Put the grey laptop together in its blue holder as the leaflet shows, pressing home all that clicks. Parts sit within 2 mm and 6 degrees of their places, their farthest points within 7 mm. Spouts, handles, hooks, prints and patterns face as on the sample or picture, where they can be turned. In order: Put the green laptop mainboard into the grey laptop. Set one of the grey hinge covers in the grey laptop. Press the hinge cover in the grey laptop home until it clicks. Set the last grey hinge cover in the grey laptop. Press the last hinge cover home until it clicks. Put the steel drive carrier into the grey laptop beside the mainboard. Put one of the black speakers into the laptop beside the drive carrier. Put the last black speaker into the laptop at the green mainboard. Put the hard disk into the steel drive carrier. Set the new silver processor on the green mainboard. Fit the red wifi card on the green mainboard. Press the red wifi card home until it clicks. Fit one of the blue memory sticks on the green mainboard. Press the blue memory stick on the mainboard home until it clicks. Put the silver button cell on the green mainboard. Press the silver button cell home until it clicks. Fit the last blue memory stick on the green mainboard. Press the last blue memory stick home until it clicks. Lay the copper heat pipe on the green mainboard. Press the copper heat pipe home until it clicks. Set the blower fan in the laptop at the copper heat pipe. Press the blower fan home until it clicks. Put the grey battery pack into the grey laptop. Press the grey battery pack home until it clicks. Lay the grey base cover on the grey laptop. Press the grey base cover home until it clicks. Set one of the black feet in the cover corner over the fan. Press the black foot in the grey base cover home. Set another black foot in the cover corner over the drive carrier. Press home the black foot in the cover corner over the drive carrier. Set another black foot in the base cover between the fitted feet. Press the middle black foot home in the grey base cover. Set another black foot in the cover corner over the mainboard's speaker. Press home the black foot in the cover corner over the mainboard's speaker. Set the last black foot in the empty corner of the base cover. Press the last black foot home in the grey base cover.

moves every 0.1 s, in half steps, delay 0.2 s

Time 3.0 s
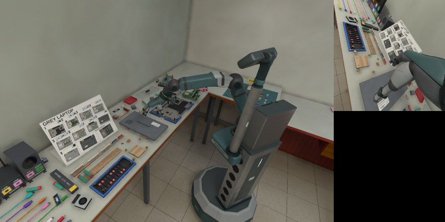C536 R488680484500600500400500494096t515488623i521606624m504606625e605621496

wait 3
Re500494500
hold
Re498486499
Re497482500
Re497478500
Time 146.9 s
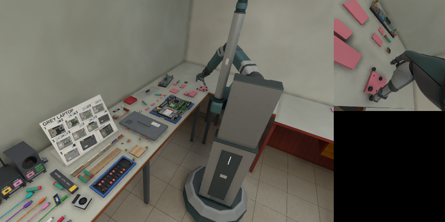C536 R596713672528593522436501577070t515488623i516604624m506543575e617597581

B506500515
B510500523
R498502502 B513500530
R498500498 B516500537
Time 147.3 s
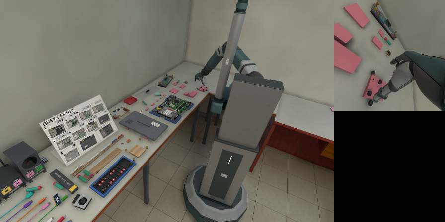C536 R591713672528593523434501575070t515488623i516604624m506543575e615597582

R498498498 B518500543
B521501550
B523501557
B526501561
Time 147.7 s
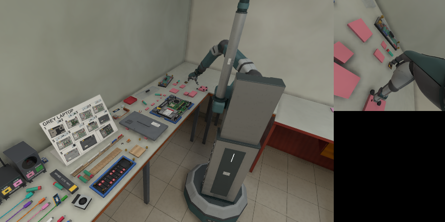C536 R573713672525593526426501567070t515488623i516604624m506543575e608597586

R500500500 B528501566
B530502572
R498500500 B531502577
R496500497 B533502579
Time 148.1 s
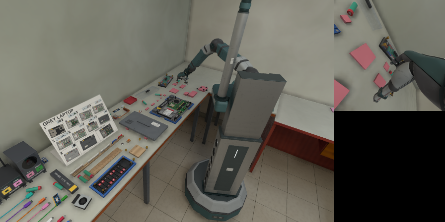C536 R544713670520593530415501552070t515488623i516604624m506543575e595597591

B534503581
B536503586
B536503586
B536503586
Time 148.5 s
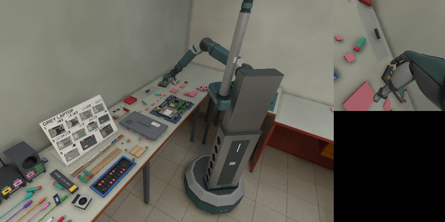C536 R507713658512593534405501531070t515488623i516604624m506543575e576597593

B536503587
B537503586
B537503586
B536503584
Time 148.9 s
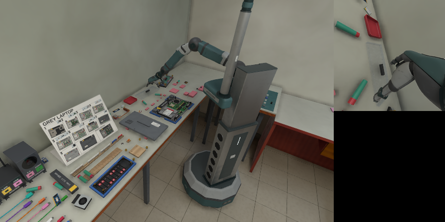C536 R473713636503593536400501506070t515488623i516604624m506543575e555597590

B534503582
B533503578
B532503575
B531503571
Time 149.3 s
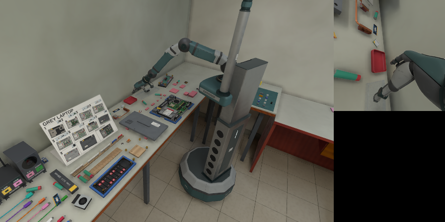C536 R445713607494593535402501481070t515488623i516604624m506543575e536597583

B529503567
B527502561
B525502555
R501500502 B522502550
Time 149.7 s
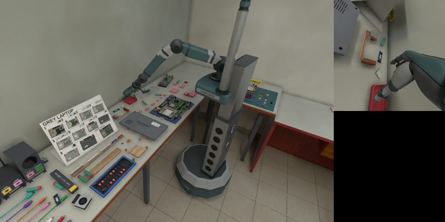C536 R428713577487593533408501460070t515488623i516604624m506543575e522597573

R501500502 B520502546
B517502539
B514501533
B511501525
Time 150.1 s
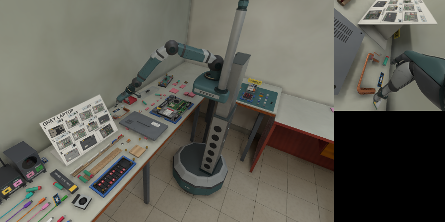C536 R420713555482593531415501447070t515488623i516604624m506543575e513597564

R501498502 B508501519
B505501513
R501500502
hold
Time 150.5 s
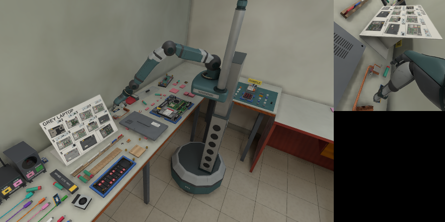C536 R417713545480593530419501442070t515488623i516604624m506543575e508597559

hold
hold
hold
hold
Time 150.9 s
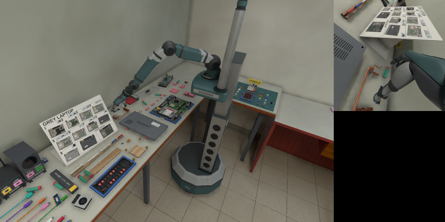C536 R417713544480593530419501442070t515488623i516604624m506543575e508597559

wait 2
B500500500
hold
R500500506500502500500t500511501i499492501
R500500529498506499500t500516501i499487501
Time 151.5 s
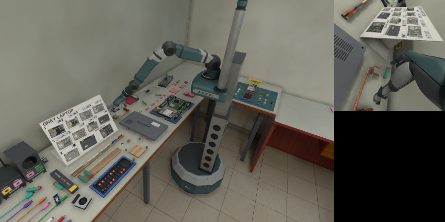C536 R417713544480593530419501441070t515488623i516604624m506543575e508597559

R499500556496514499500t500514499
R496498584495520497500t500510493i500494498
R495500601493524498500t500511487i500493490
R495502609493526498500t501511484i501489483
